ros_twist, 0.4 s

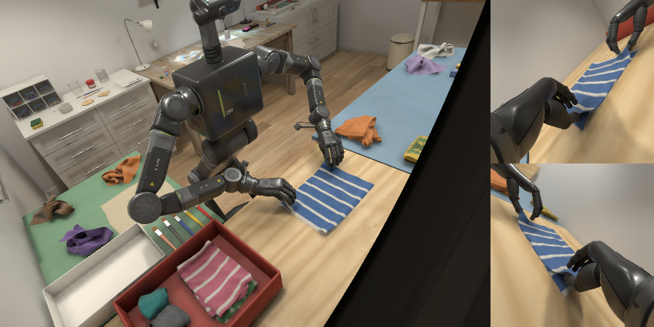R 344 -56 832, 41 33 -85, 67 52 53, 13, tips 15 33 125, 21 61 126, 4 61 125, -13 61 122, -28 63 109. L 356 184 831, 41 -33 -85, -67 52 -53, 13, tips 15 -32 124, 21 -61 125, 4 -61 125, -13 -62 122, -27 -63 109. Base. Camera 841 -563 1619, -63 44 -64, 68 72 -17

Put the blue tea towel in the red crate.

right_twist: {linear: {x: -0.064, y: -0.024, z: 0.026}, angular: {x: -0.06, y: 0.05, z: 0.00}}
right_gripper: {position: 0.021}
right_thumb: {thumb_x: -0.001, thumb_y: -0.011, thumb_z: 0.000}
right_index: {index_x: 0.000, index_y: 0.010, index_z: 0.000}
right_middle: {middle_x: 0.000, middle_y: 0.013, middle_z: 0.000}
right_ring: {ring_x: 0.000, ring_y: 0.013, ring_z: 0.000}
right_little: {little_x: 0.001, little_y: 0.013, little_z: 0.000}
left_twist: {linear: {x: -0.065, y: 0.024, z: 0.025}, angular: {x: 0.06, y: 0.06, z: 0.00}}
left_gripper: {position: 0.024}
left_thumb: {thumb_x: 0.000, thumb_y: 0.013, thumb_z: 0.000}
left_index: {index_x: 0.000, index_y: -0.015, index_z: 0.000}
left_middle: {middle_x: 0.000, middle_y: -0.015, middle_z: 0.000}
left_ring: {ring_x: 0.000, ring_y: -0.014, ring_z: 0.000}
left_little: {little_x: 0.000, little_y: -0.014, little_z: 0.000}
cmd_vel: {linear: {x: 0.000, y: 0.000}, angular: {z: 0.000}}
